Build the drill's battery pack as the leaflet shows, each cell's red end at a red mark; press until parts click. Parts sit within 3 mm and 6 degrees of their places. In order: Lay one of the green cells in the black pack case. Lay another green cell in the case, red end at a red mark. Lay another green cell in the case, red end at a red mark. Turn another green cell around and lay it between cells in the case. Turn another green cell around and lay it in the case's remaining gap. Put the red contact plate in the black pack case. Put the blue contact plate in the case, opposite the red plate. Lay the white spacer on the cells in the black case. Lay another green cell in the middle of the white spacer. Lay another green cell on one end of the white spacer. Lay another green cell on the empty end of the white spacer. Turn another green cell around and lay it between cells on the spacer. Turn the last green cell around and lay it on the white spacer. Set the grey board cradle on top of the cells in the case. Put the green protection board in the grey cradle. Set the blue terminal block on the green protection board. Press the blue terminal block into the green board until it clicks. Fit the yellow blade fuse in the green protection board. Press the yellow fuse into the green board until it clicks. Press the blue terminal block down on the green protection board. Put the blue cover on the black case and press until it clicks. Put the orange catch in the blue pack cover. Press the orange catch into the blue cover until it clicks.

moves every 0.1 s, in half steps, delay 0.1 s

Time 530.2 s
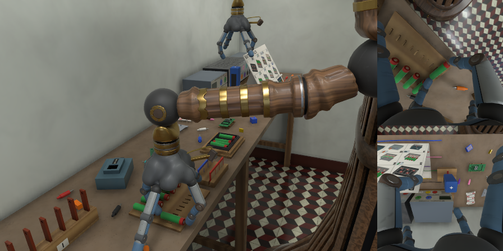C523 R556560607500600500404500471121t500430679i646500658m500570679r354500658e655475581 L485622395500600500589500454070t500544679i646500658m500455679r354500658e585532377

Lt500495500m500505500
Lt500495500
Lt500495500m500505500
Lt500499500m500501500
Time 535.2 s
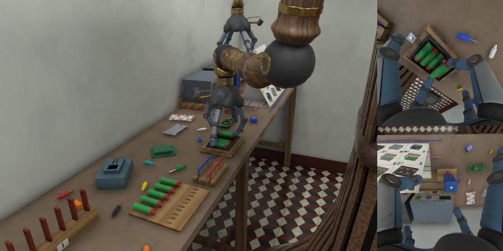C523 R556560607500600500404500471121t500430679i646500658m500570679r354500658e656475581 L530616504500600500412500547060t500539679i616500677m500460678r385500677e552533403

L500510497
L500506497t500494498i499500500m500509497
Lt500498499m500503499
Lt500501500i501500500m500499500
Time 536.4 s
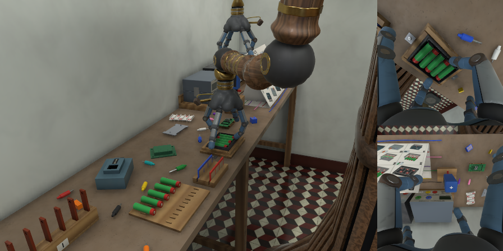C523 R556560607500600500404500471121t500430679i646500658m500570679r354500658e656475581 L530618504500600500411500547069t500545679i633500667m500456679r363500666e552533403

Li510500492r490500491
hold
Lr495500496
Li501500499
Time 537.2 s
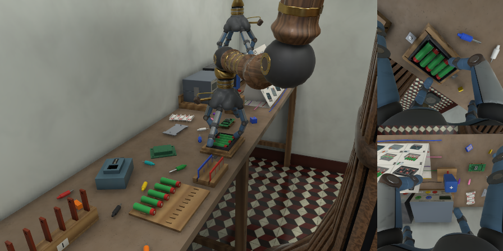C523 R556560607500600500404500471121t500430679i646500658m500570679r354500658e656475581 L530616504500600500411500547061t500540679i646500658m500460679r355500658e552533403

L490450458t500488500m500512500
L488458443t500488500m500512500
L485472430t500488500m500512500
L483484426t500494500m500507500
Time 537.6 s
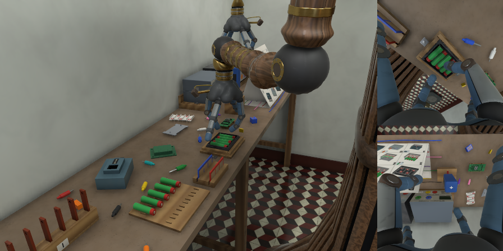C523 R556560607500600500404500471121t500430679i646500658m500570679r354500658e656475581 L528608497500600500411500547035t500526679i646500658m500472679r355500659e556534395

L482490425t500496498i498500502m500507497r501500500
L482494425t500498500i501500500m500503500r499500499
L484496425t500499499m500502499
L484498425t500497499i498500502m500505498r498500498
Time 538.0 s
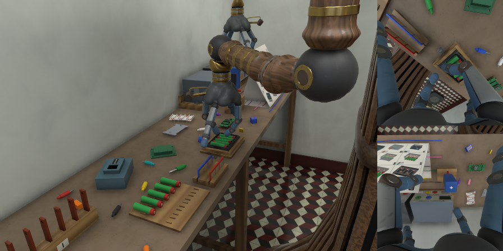C523 R556560607500600500404500471121t500430679i646500658m500570679r354500658e655475581 L524605481500600501411500547018t500519678i645500658m500481678r358500661e563535383

L484500425t500499500i499500500m500502500r497500497
L482502425m500501500
L483504426t500497499i499500500m500504498r498500498
L485508428t500499501i504500496m500500501r496500496
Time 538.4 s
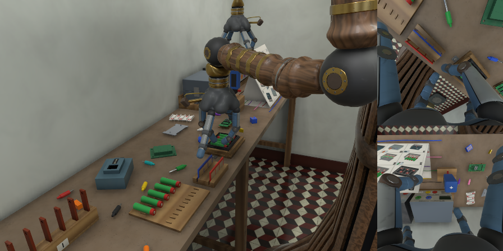C523 R556560607500600500404500471121t500430679i646500658m500570679r354500658e655475581 L520605462500600500412500547015t500517678i641500662m500483678r358500661e571534373

L485512433t500499500i505500495m500501500r496500496
L488514446t500497498i504500497m500504498r498500498
L492516460t500501500i506500495m500500501r497500497
L496516473t500501501i504500497r497500497
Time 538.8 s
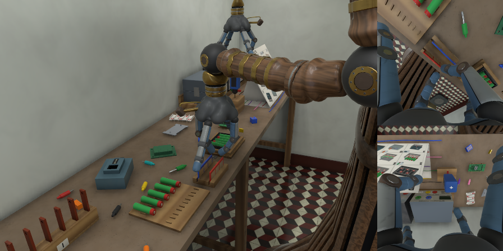C523 R556560607500600500404500471121t500430679i646500658m500570679r354500658e655475581 L517608450500600500412500547008t500514677i641500662m500486677r360500663e577532365

L499512489i504500496r497500497
Li502500498r497500497
L500500497r497500497
Lr495500496
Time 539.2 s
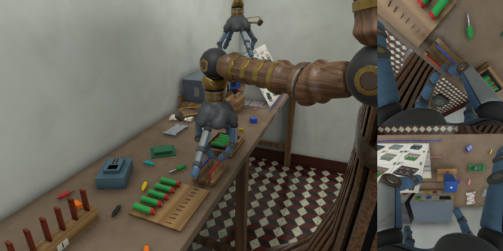C523 R556560607500600500404500471121t500430679i646500658m500570679r354500658e655475581 L516610447500600500411500547013t500516679i646500658m500484679r363500665e578532364

hold
hold
Lr495500496
Lr496500496
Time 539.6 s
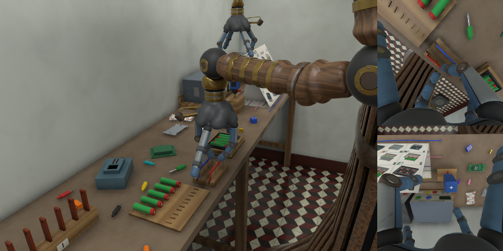C523 R556560607500600500404500471121t500430679i646500658m500570679r354500658e655475581 L516610447500600500411500547013t500516679i646500657m500484679r358500661e578532364

hold
Lr496500496
L501500498r497500497
L503508497502500501500
L504518495503500503500
L504524495502500504500r497500497
L503526497
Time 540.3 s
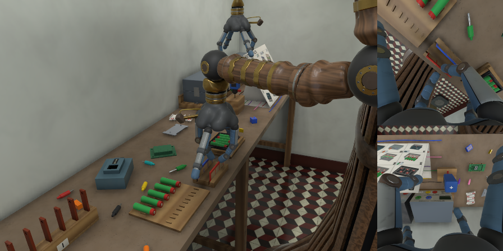C523 R556560607500600500404500471121t500430679i646500658m500570679r354500658e655475581 L516612447499600501411499547013t500516679i646500657m500484679r359500662e579531363

L503526497502500501500r497500497
L500522497r497500497
L500516497r497500497
L500508497r494500494
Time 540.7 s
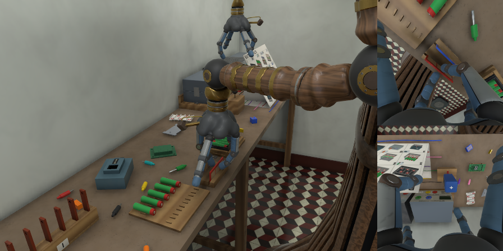C523 R556560607500600500404500471121t500430679i646500658m500570679r354500658e655475581 L517618447498600501412497546013t500516679i646500657m500484679r360500663e579531363

L501504498
hold
hold
Lt500498500m500503500
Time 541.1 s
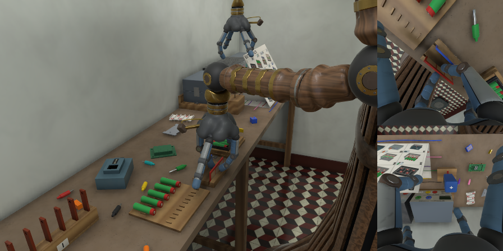C523 R556560607500600500404500471121t500430679i646500658m500570679r354500658e655475581 L517619447498600501412497546013t500516679i646500657m500484679r360500663e578531363

Lt500495500m500505500
Lm500505500
Lt500495500m500506500
Lt500495500m500506500
Lt500495500m500506499
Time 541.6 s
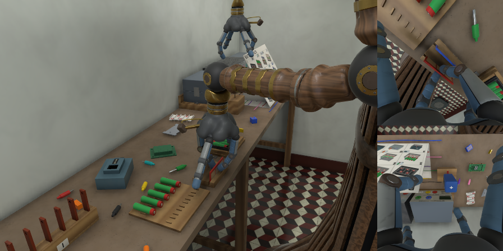C523 R556560607500600500404500471121t500430679i646500658m500570679r354500658e655475581 L517619447498600501412497546003t500511679i646500657m500489679r360500663e578531363

L501500496t500496498i499500501m500507496r495500495
Lt500492494i494500505m500513491r498500498
Lt500488491i493500506m500520486r502500502
Li492500506m500518488r505500504
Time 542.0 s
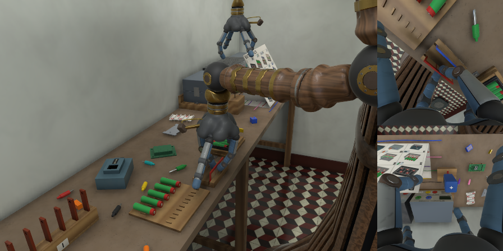C523 R556560607500600500404500471121t500430679i646500658m500570679r354500658e655475581 L517619447498600501412497546000t500510679i645500659m500491680r361500663e579531363

Lt500488493i492500506m500519489r506500504
Li492500506r506500504
Li492500505r506500504
L501498498i492500505m500518488r507500505
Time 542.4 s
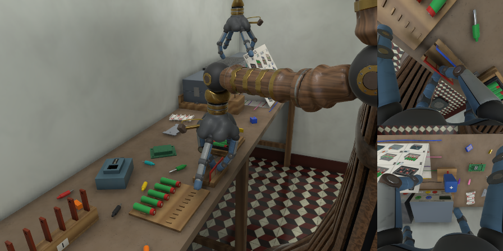C523 R556560607500600500404500471121t500430679i646500658m500570679r354500658e655475581 L517619447498600501412497546000t500509678i636500665m500491679r367500668e579531363

L501488498i492500505r507500504
L500474500i492500505r504500502
L505456509i491500505r500500499
L512444523i493500504r502500501
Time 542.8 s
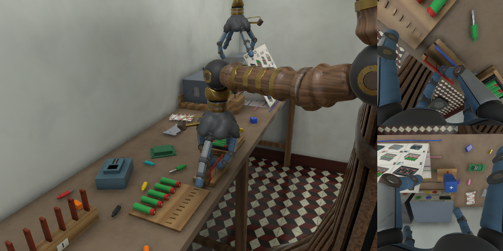C523 R556560607500600500404500471121t500430679i646500658m500570679r354500658e655475581 L517617447498600501412497546000t500509679i627500672m500492679r375500673e579531362

L522452549i495500503r505500503
L530470574498500499500i496500502r506500503
L532484586
L534492588500502497500i499500500
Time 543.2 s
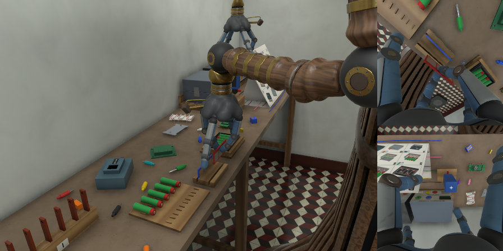C523 R556560607500600500404500471121t500430679i646500658m500570679r354500658e655475581 L520607455497600501411497546000t500509679i619500676m500492679r378500675e575533367

L535496586i499500500r503500501
L535498586500500497500
L535502583
L531506578
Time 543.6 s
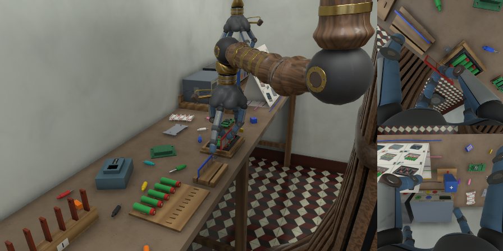C523 R556560607500600500404500471121t500430679i646500658m500570679r354500658e655475581 L529606478499600500412499547000t500509679i616500677m500492679r383500676e566535380

L527510564
L520514548
L513514529
L508512512501500498500
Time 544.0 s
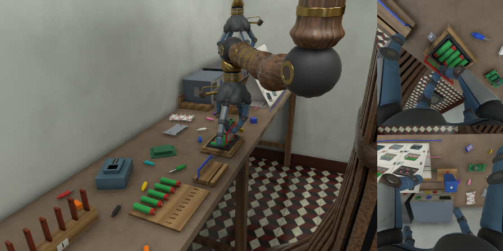C523 R556560607500600500404500471121t500430679i646500658m500570679r354500658e655475581 L534609493499600499412499547000t500509679i616500677m500492679r383500677e559535391

L503506503
L501502498
hold
hold
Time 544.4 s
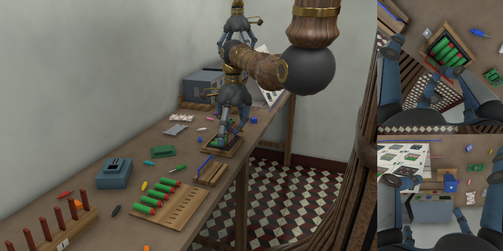C523 R556560607500600500404500471121t500430679i646500658m500570679r354500658e656475581 L535611495500600500412500547000t500509679i616500677m500492679r383500677e558534393

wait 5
L500504497501502498500
L500512500
L501516498
L501516498
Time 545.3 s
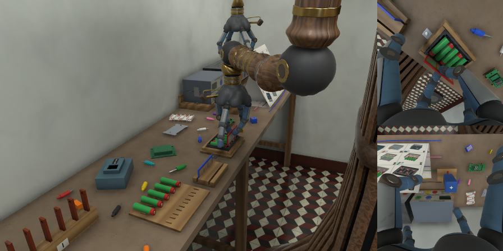C523 R556560607500600500404500471121t500430679i646500658m500570679r354500658e655475581 L535612495500600500412500547000t500509679i616500677m500492679r383500677e558534393

L501518496
L501516498
L501510498
L500506497
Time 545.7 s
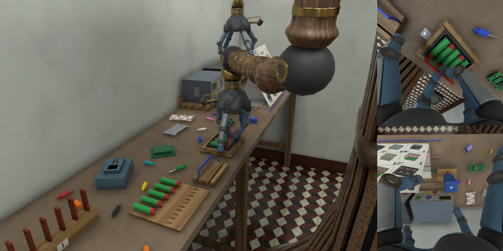C523 R556560607500600500404500471121t500430679i646500658m500570679r354500658e655475581 L535616495500600500412500547000t500509679i616500677m500492679r383500677e557534393

L500504497
hold
hold
Lt500490494m500513492r501500500
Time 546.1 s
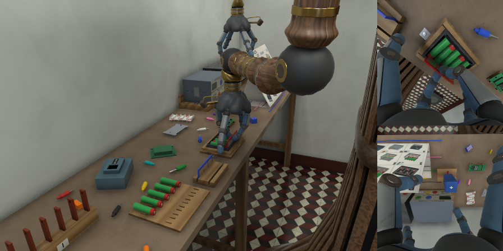C523 R556560607500600500404500471121t500430679i646500658m500570679r354500658e655475581 L535617495500600500412500547000t500509679i616500677m500492679r383500677e557534394

Lt500497498m500505497
Lt500501500m500499500r499500500
Lt500502500r499500500
Lt500502500m500499500
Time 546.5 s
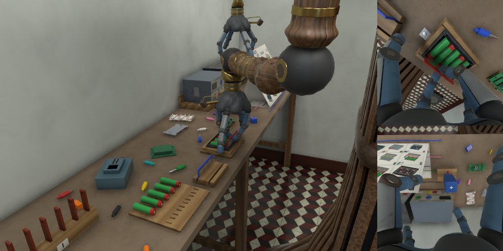C523 R556560607500600500404500471121t500430679i646500658m500570679r354500658e655475581 L535617495500600500412500547000t500510679i616500677m500491679r384500677e557534394

Lt500502500m500498500
Lt500505500i506500497m500494500r495500497
Lt500508500i517500491m500491500r483500491
Lt500506500i517500490m500492500r483500490
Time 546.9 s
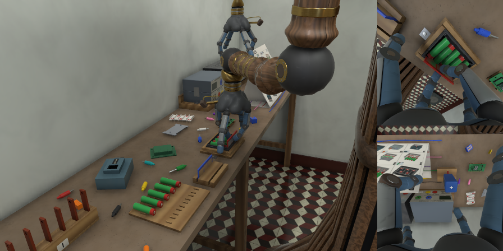C523 R556560607500600500404500471121t500430679i646500658m500570679r354500658e655475581 L535617495500600500412500547006t500513679i617500677m500488679r382500676e557534394

Li516500490r484500489
Lt500501500i515500489r489500491
Li512500491r488500491
Li508500493
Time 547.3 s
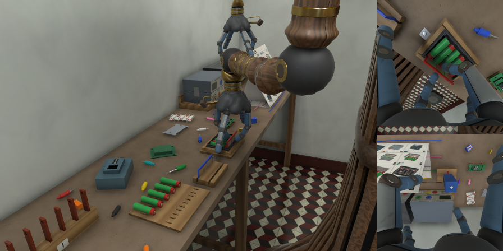C523 R556560607500600500404500471121t500430679i646500658m500570679r354500658e655475581 L535617495500600500412500547019t500519679i637500665m500480679r363500664e557534394

Li504500496
Lr499500499
hold
hold
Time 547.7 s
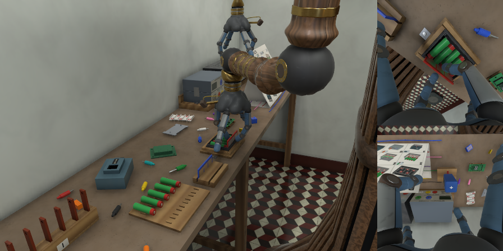C523 R556560607500600500404500471121t500430679i646500658m500570679r354500658e655475581 L535617495500600500412500547020t500520679i645500658m500480679r355500659e557534394

Li501500500r498500498
hold
hold
L503490497
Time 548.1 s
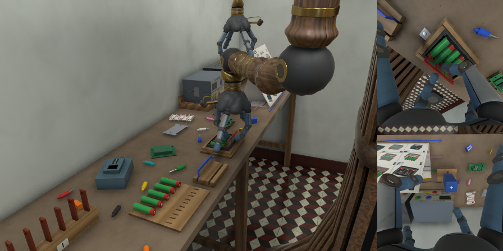C523 R556560607500600500404500471121t500430679i646500658m500570679r354500658e655475581 L535617495500600500412500547020t500520679i647500657m500480679r356500659e557534394

L501478496t500499500m500502500r498500498
L496462489t500498499m500503498
L488448480t500495498i498500502m500508496r500500499
L475454458t500498500i499500500m500502500r497500497
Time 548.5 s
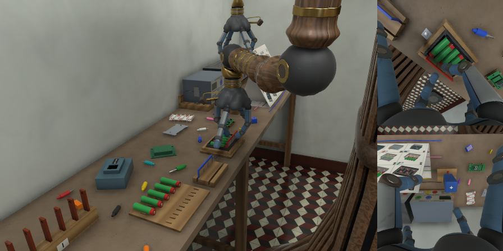C523 R556560607500600500404500471121t500430679i646500658m500570679r354500658e655475581 L535613494500600500412500547018t500519679i646500657m500481679r357500660e558535392

L460472433t500497499i499500501m500505498r498500498
L450488419t500494497i496500503m500509495r500500499
L448496415t500501500i503500497m500499500r495500496
L448500415t500498499i501500498m500503499r496500497
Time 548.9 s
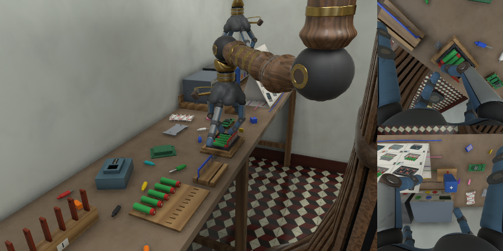C523 R556560607500600500404500471121t500430679i646500658m500570679r354500658e655475581 L527606482501600501412500548007t500514677i643500661m500488676r359500662e563535383

L450502417499498502500t500495498i495500504m500506497r499500499
L451504421t500491495i492500506m500512493r505500504
L453508425t500505503i498500502m500493504r504500503
L460512436t500507504i507500495r494500495
